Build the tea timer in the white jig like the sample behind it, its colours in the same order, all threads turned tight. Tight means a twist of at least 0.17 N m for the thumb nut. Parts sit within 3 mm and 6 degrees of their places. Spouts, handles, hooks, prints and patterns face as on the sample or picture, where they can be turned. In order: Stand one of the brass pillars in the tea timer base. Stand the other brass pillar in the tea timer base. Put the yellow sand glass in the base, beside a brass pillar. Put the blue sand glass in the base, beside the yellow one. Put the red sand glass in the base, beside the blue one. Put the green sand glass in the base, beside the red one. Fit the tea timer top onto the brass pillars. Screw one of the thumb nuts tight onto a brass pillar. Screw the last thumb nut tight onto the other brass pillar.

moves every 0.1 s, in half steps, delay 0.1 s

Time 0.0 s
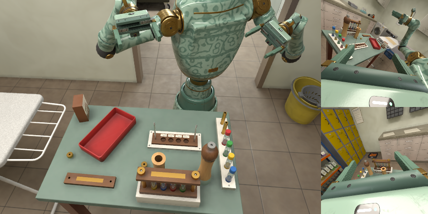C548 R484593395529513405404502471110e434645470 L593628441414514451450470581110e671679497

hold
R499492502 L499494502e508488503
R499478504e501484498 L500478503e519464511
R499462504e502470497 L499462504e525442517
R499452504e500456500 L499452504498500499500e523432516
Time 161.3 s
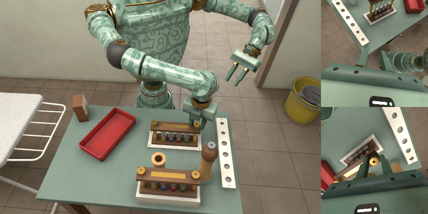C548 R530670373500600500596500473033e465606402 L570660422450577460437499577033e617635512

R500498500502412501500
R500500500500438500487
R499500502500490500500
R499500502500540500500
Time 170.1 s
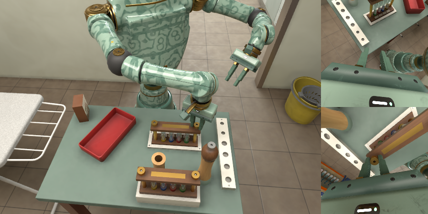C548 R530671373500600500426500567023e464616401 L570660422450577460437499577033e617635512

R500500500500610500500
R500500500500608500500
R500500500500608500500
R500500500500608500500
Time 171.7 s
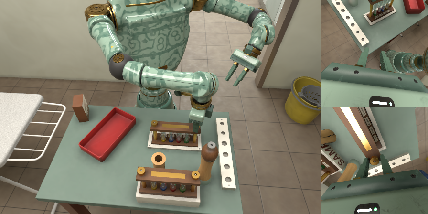C548 R530671373500600500514500599033e464618401 L570660422450577460437499577033e617635511

R500500500500392500500
R500498500500392500500e502496501
R499498502500392500500
R499500502500390500500
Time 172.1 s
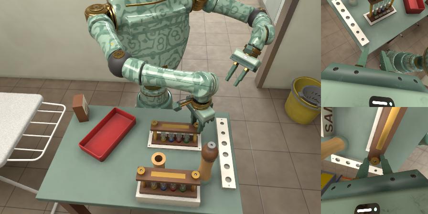C548 R531671373500600500436499577033e464616401 L570660422450577460437499577033e617635512

R500500500498390499500
R500498500498392499500
R499498502500392500500
R499498502500392500500
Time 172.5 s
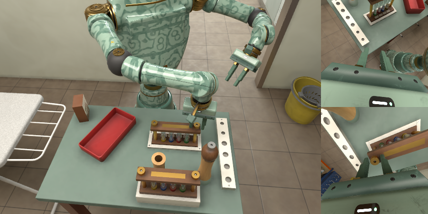C548 R531671373500600500400500504033e464613401 L570660422450577460437499577033e617635512

R500498500500390500500
R500500500500390500500
R500500500500392500500
R499498502500392500500
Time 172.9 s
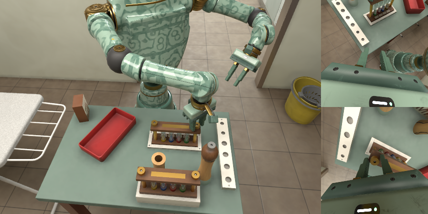C548 R531671373500600500430500429033e464611401 L570660422450577460437499577033e617635512

R499498502500390500500
R499498502500390500500
R500498500500392500500
R500500500500392500500
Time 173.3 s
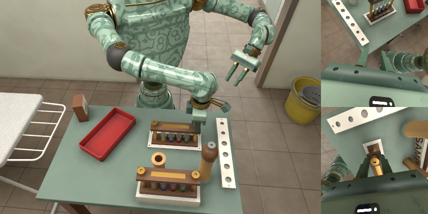C548 R530671373500600500506500400033e465608401 L570660422450577460437499577033e617635512

R499500502500392500500
R499498502500392500500
R500498500500390500500e502498501
R500498500500390500500
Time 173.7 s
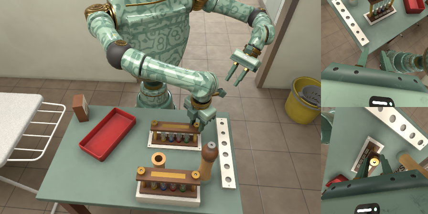C548 R530671373500600500570500429033e465607401 L570660422450577460437499577033e617635512

R499500502500392500500
R499498502500396500500
R499498502500412500500
R500498500500438500487
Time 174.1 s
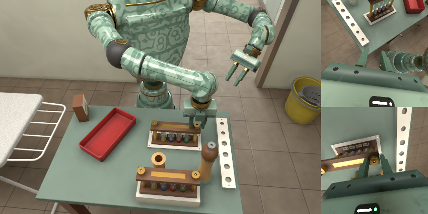C548 R530671373500600500599500511033e465606402 L570660422450577460437499577033e617635512

R500500500500490500500
R500500500500540500500
R500500500500576500500
R500500500502600501500
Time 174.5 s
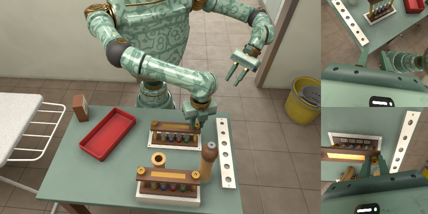C548 R530671373500600500599500515023e465606402 L570660422450577460437499577033e617635512

R500500500502608501500
R500500503499608502500e500510500
R500500503500608500500
R499500502500610500500
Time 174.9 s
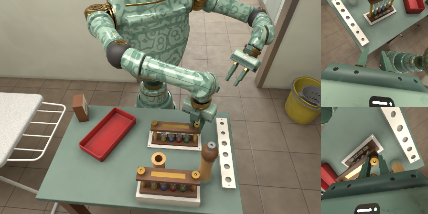C548 R530671373500600500574500432023e464608401 L570660422450577460437499577033e617635512

R500500500502610501500
R500500500503608500500
R500500503500608500500
R500500503500604500500
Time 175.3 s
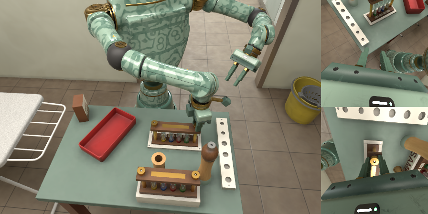C548 R530671373499600500499500400023e465609401 L570660422450577460437499577033e617635512

R500500503501578498500
R502500501501550498500
R502500501501538498500
R502500501501536498500
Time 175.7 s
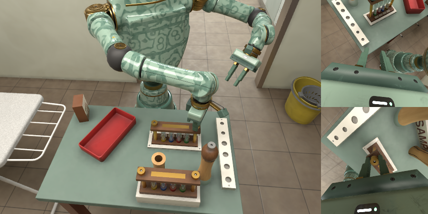C548 R530671373499600500451500413023e465610401 L570660422450577460437499577033e617635512

R502500501501536498500
R502500501501540498500e496512499
R502500501501566498500
R502500501501594498500
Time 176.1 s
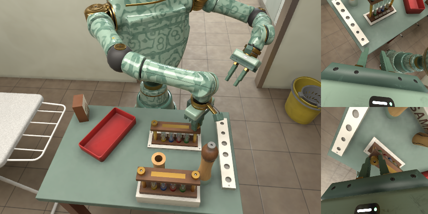C548 R530671373499600500424499435023e465612401 L570660422450577460437499577033e617635512

R502500501500606497500
R502500501500608497500
R500500500500608497500
R500500500500608497500
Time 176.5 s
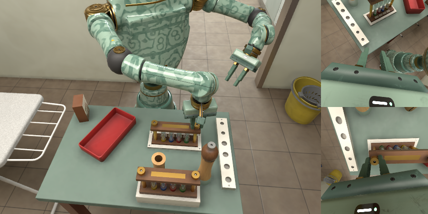C548 R530671373499600500401499510023e464613401 L570660422450577460437499577033e617635512

R500500500500610500500
R500500500500610500500
R502500501498608499500
R502500501498608499500e497520500
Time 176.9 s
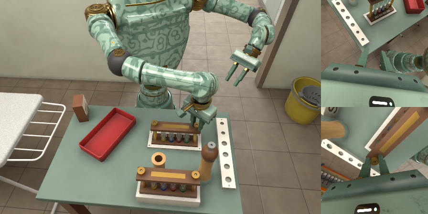C548 R530671373500600501433499574023e464615401 L570660422450577460437499577033e617635512

R500500500500608500500
R500500500500608500500
R500500500500608500500
R500500500499606502500
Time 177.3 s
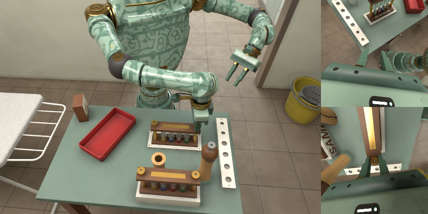C548 R530671373500600500519500598023e464619402 L570660422450577460437499577033e617635512

R500500500499588502500
R500500500500566500500
R500500500500536500500
hold
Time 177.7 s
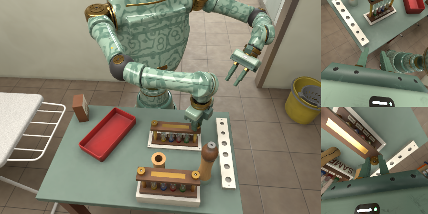C548 R530671373500600500569500573023e464621402 L570660422450577460437499577033e617635512

hold
R500500500499476502510
R500500500499450502500
R500500500500428500500
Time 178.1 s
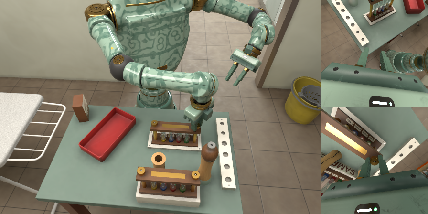C548 R530671373500600500567500574026e465621402 L570660422450577460437499577033e617635512

R500500503500412500500
R499498502498404499500
R499498502500402500500
R499500502500402500500
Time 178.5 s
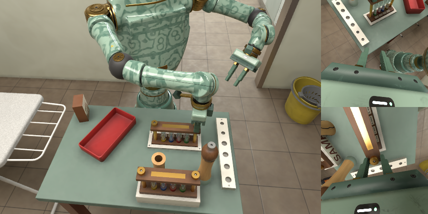C548 R531671373500600500501500600033e464618401 L570660422450577460437499577033e617635512

R500498500500402500500e500496500
R498498499500402500500
R499500502500404500500
R499498502500420500500
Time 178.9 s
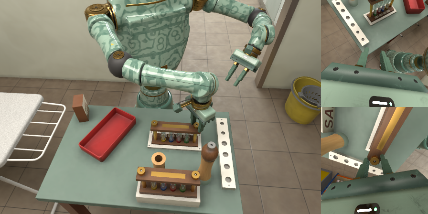C548 R530671373500600500432500574033e464616401 L570660422450577460437499577033e617635512

R500498500500446500487
R500498500500492500500
R500500500500536500500
R500500500500570500500
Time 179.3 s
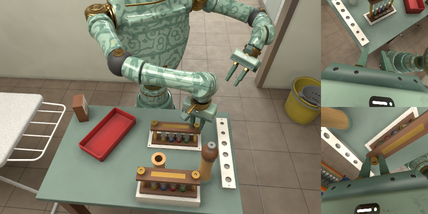C548 R530671373500600500416500555023e464615401 L570660422450577460437499577033e617635512

R500500500500590500496
R500500500500598500500
R500500500500598500500
R499500502500598500500
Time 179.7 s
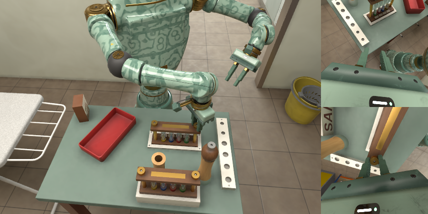C548 R530671373500600500469500595023e464618401 L570660422450577460437499577033e617635512

R499500502500598500500
R500500500500600500500
R499498502500488500500
hold
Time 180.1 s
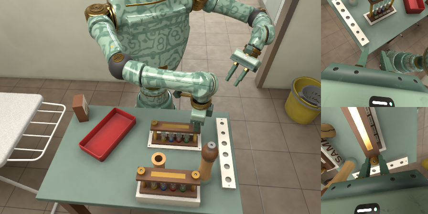C548 R531671373500600500533500594024e464619402 L570660422450577460437499577033e617635512

hold
hold
hold
R498498499500506500490
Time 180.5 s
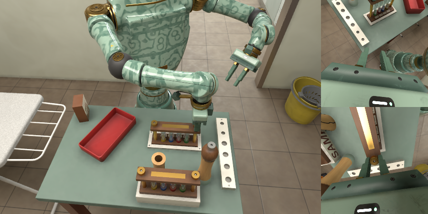C548 R531671373500600500510500600023e464618401 L570660422450577460437499577033e617635512

R498498499500512500500
R499498502500518500500
R499498502500524500500
R499498502500522500500
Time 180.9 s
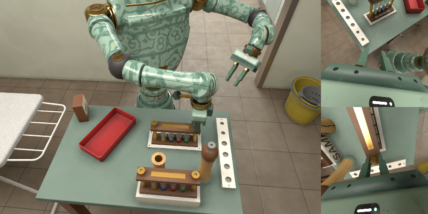C548 R530671373500600500519500598022e464619401 L570660422450577460437499577033e617635512

R499498502500516500500
R499498502500510500500
hold
hold
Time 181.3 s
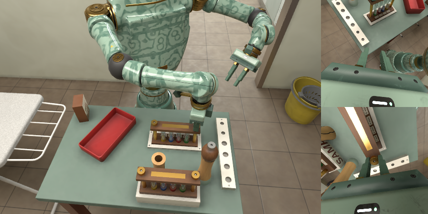C548 R530671373500600500529500596022e464619401 L570660422450577460437499577033e617635512

hold
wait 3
R498498503
hold
hold
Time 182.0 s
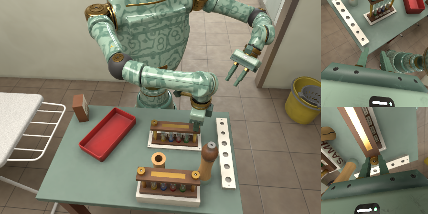C548 R530671373500600500529501596022e464619401 L570660422450577460437499577033e617635512

R499498502500508500500
R499498502500516500500
R499498502500524500500
R499498502500528500500
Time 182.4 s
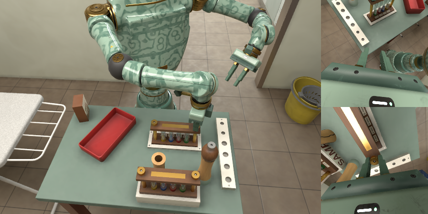C548 R530671373500600499538501592022e464619401 L570660422450577460437499577033e617635512

R499498502500524500500
R499498502500520500500
hold
hold
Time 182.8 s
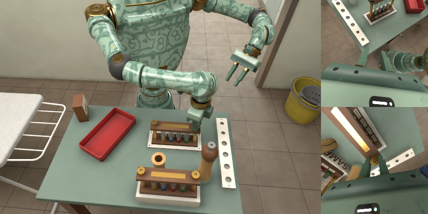C548 R530671373500600499549501587022e464620401 L570660422450577460437499577033e617635512

R499498502500504500517
hold
hold
hold
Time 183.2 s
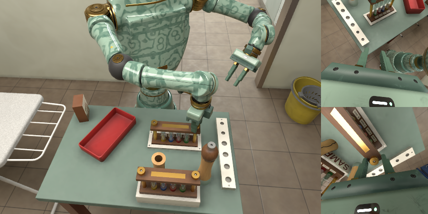C548 R530671373500600499551501586039e464620401 L570660422450577460437499577033e617635512

hold
hold
hold
hold
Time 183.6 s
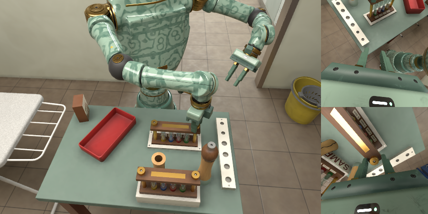C548 R530671373500600499551501586039e464620402 L570660422450577460437499577033e617635512

hold
hold
R499478502
R498456503
